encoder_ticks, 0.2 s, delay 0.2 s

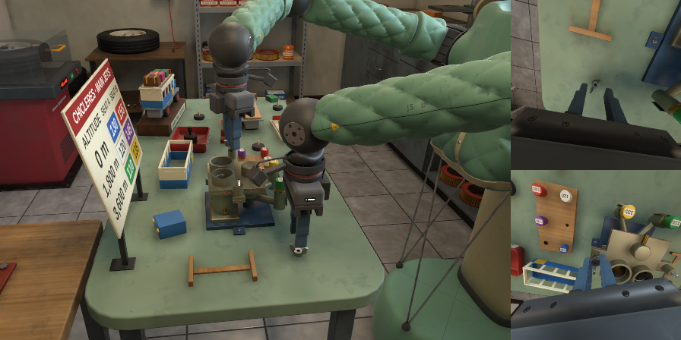R joints 107 7 -102 80 -72 83 44, 806 181 127, 0 0 -100, -43 90 0, 15. L joints -44 123 34 112 106 -68 40, 703 421 48, 0 1 -100, 1 -100 -1, 32. Torso joints 508. Base. Camera 854 1017 496, -10 -88 -46, -99 11 1
3266,2133,884,2959,1229,2995,2553,15,1543,3444,2436,3319,3253,1272,2506,32,508,0,0,2048

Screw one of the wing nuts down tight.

3272,2135,891,2975,1232,3001,2542,32,1544,3444,2435,3320,3252,1272,2507,32,508,0,0,2048
